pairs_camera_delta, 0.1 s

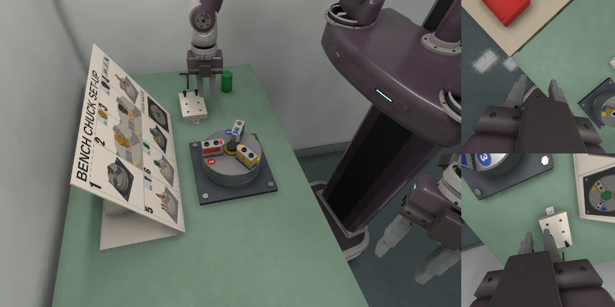R -71 -188 818, -2 64 76, -100 4 -6, 24. L 252 154 397, -26 80 55, -78 -51 37, 48. Base. Camera 624, 4 -63 -77

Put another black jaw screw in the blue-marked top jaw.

R: position x=-23 y=-27 z=+44 rotation rx=+0.6 ry=+1.4 rz=+2.7 | L: position x=+0 y=+0 z=+0 rotation rx=+0.0 ry=+0.0 rz=+0.0 | base forward=+0 left=+0 turn_left=+0.0
